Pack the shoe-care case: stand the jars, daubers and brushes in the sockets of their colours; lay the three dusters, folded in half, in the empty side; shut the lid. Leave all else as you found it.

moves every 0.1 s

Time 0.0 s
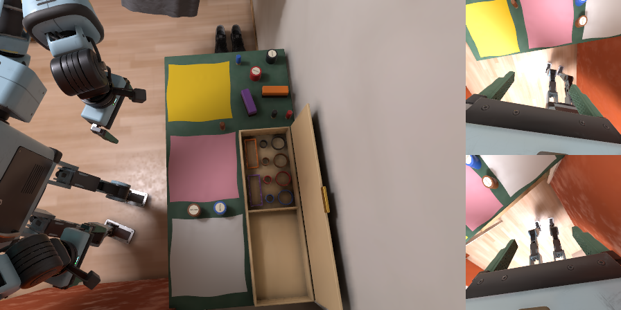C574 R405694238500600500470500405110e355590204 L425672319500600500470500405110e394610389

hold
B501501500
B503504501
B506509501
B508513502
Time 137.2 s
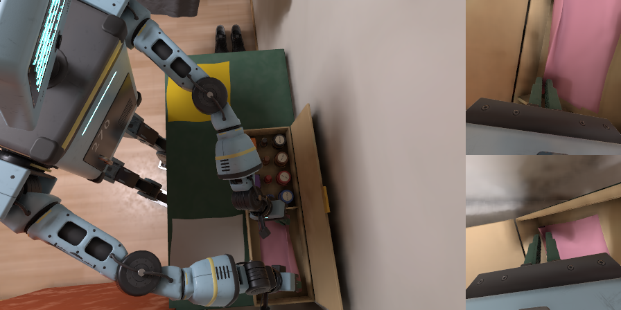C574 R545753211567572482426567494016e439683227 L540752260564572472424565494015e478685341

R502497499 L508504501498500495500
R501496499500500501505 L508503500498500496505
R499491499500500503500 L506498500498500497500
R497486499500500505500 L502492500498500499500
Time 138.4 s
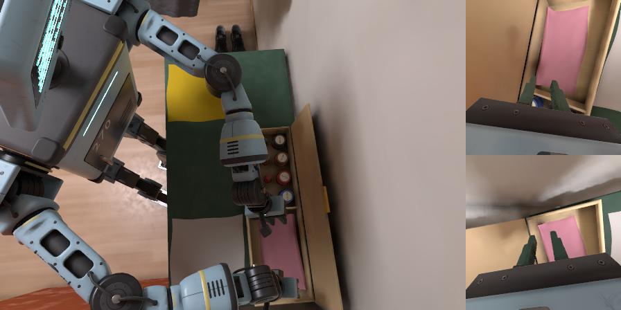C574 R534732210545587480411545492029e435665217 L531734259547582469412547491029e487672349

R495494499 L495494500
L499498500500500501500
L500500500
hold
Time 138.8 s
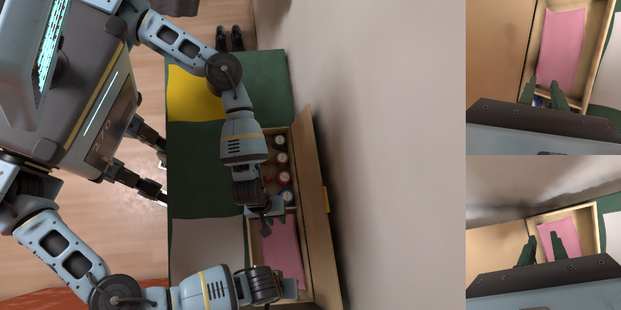C574 R534731210543588480410543492029e435664216 L530733259546583469411545491029e487672349

R499500501500500500503 L499500500500500500503
R496499503500500501500e500494499 L497498503501500501500
R493498507500500502500 L493496507501499503504
R487495513501500504500 L486493514502499506500
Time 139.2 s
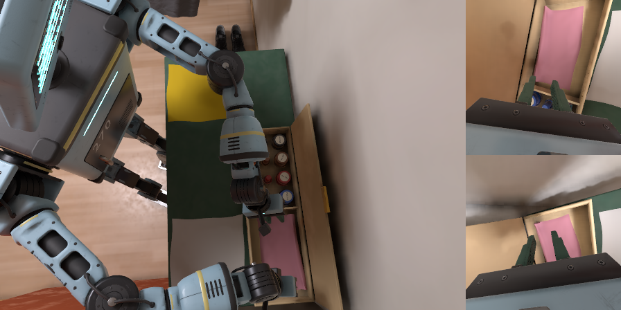C574 R531730212542589480409541492032e434662216 L528731261543585470410543491033e488671351

R480493520502499506504 L478491519503499508505
R474491527502500507500 L475489526504499508500e512487523
R471493532502501508500 L472490532504500509500e513487528
R470496538502502508500 L474493537505501508500e512490532
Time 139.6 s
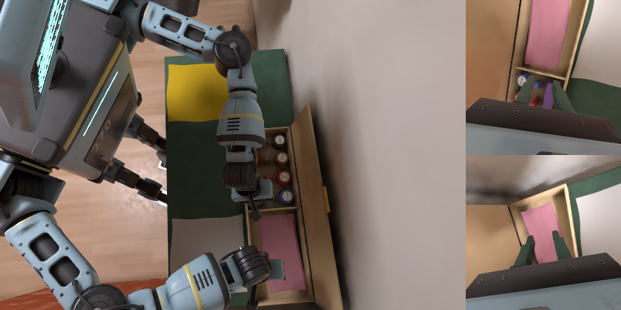C574 R520727224532593482405531493036e431656212 L516727273533591475406532493036e493666361

R471498541503503506503 L476497541505502507503e511494534
R471500543503503505500 L477501543505503506500e510496537
R471502543503504505500 L478502544504504506500e508497537
R472502545504504505500 L479502545505504506500
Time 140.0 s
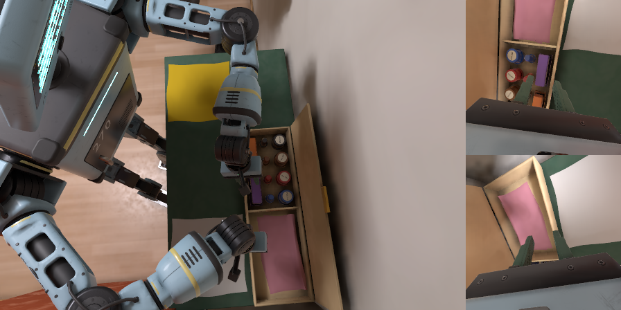C574 R507727243524596484403525499039e430653212 L507727291524595479403525499039e498664376

R473501545504504505503 L480502544505504505500
R472503545504505505500 L480504544505504505500
R472504544503505505500 L482505543504505505503
R473507544503506504500 L485507542505506504500
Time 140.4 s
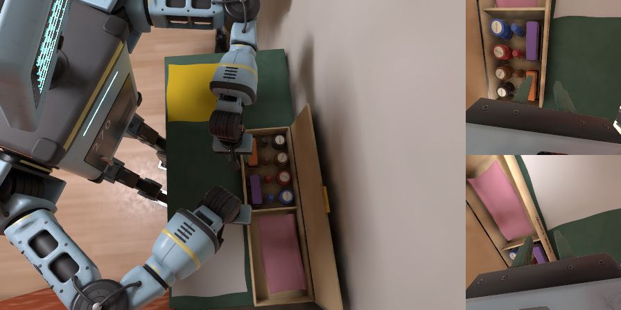C574 R495728262517598488402518508042e433652215 L499728310517597484402518507042e499664392

R475510543504507504500e512502514 L488510541505507504500e497499532
R476513542504508504500 L490513538505508504500e496500531
R477515541503509503500 L493514536504509503500e495502529
R477516542503509503500 L493515536504509503500
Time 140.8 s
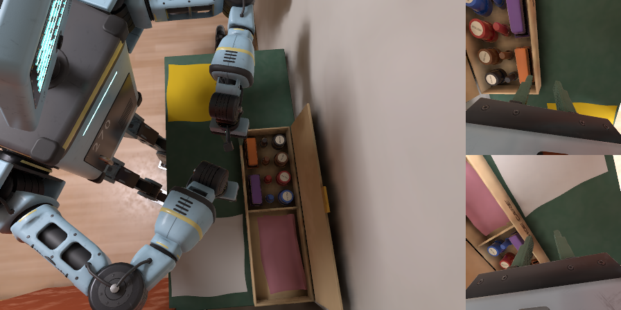C574 R484734281511599491403512521042e439654222 L495734326511599489403513521042e497664406

R478515542504509503500 L493515537504509503500
R477515542504509503500 L494514537505509503500
R477515542504509503500 L494515536505509503500
R477515542503509504500 L494514536504509503500
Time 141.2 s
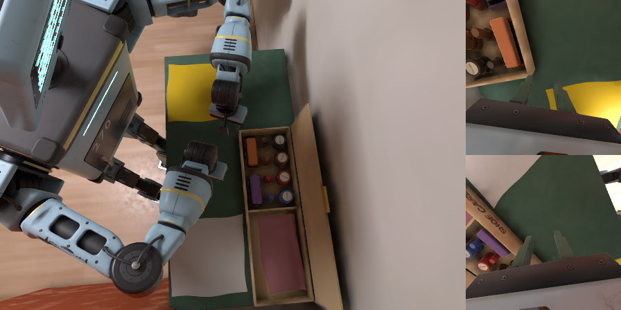C574 R474740299505600495406506535042e445661231 L492740342505600494406507534042e494666418

R478515541503509503500 L494514536504509503500
R480513537503508503500 L494513533504508503500
R482511531503506502500 L495511527504506503500
R488508522502505501500 L497507518503504502500
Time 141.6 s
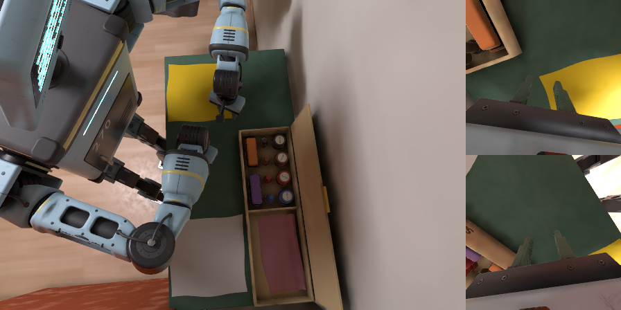C574 R466746314501600499411501545042e450667241 L490745356500600499411501545042e489667429

R492505513502503501500 L498505512502503501500
R496502506e502500504
R499501502 Le501496500
hold
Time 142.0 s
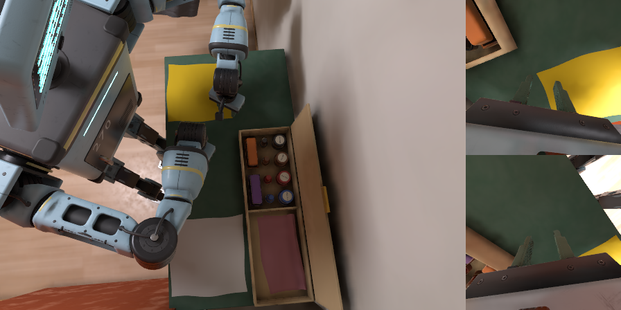C574 R465747316500600500412500547042e450668244 L490746358500600500411500546042e488667430

hold
L500501500 B500500501
B500500510
B500500524
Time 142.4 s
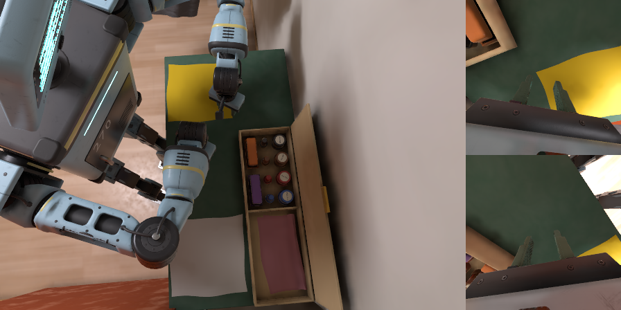C574 R465747318500600500411500545042e451668244 L489746359500600500410500545042e487666431

B500500532
B500500526
B500500512
B500500502
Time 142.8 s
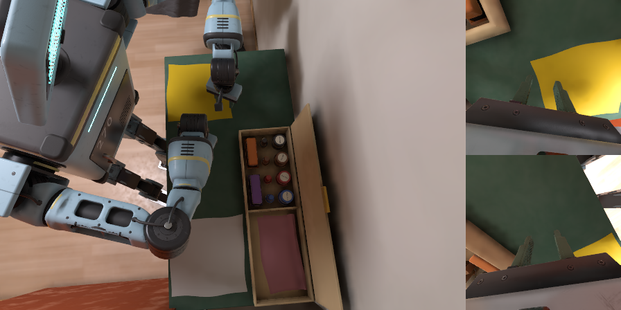C574 R466747323500600500408500539042e458668249 L487746366500600500408500539042e480666438

B500500501
B500500504
B500500506
B500500508
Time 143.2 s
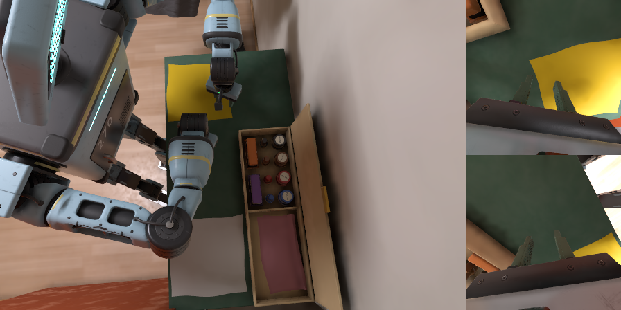C574 R466747324500600500408500538042e458668250 L487746367500600500407500538042e479666439

B500500509
B500500511
B500500512
B500500513
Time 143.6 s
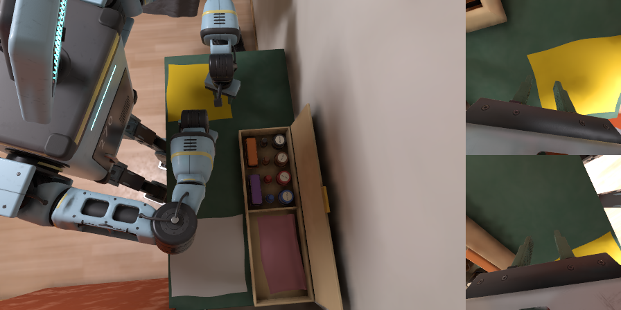C574 R466747326500600500406500535042e461668252 L486746370500600500406500535042e476666442

B500500514
B500500516
B500500516
B500500516
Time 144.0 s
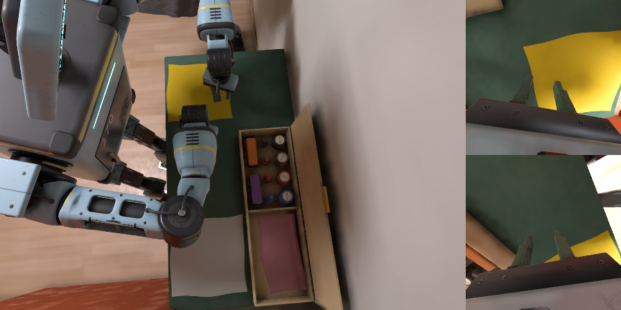C574 R466747330500600500405500530042e465668255 L484746375500600500405500530042e470666446

B500500517
B500500518
B500500518
B500500517
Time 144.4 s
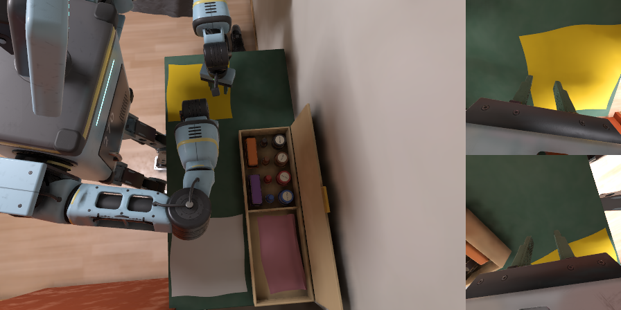C574 R467747334500600500403500525042e469668260 L481746380500600500403500525042e464666450

B500500517
B500500517
B500500516
B500500516
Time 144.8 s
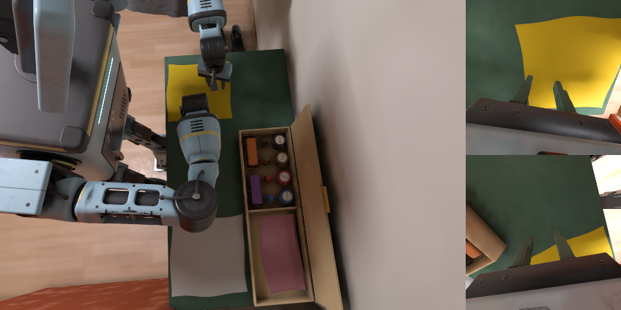C574 R466747339500600500402500520042e473668265 L479746385500600500402500519042e457666455

B500500515
B500500514
B500500512
B500500511
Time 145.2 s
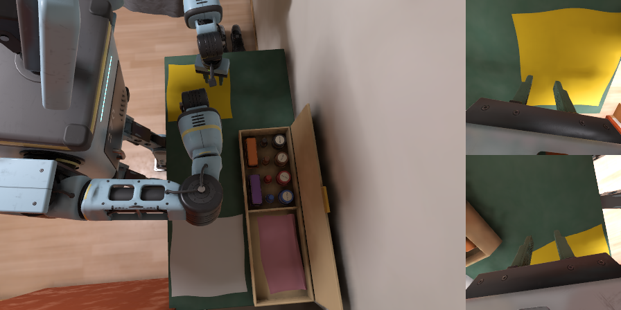C574 R466747342500600500401500516042e475668267 L477746388500600500401500516042e453666457

B500500510
B500500509
B500500507
B500500506
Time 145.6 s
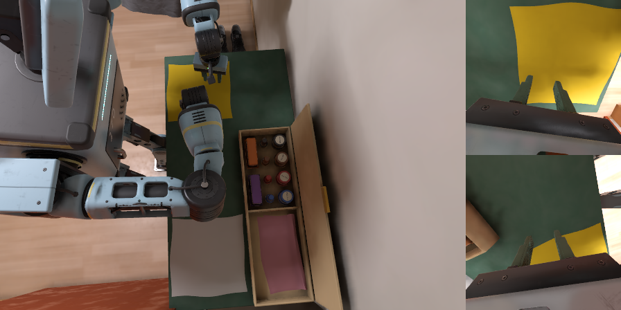C574 R466747343500600500401500514042e477668270 L475746391500600500401500514042e450666458

B500500504
hold
hold
B500500501
hold
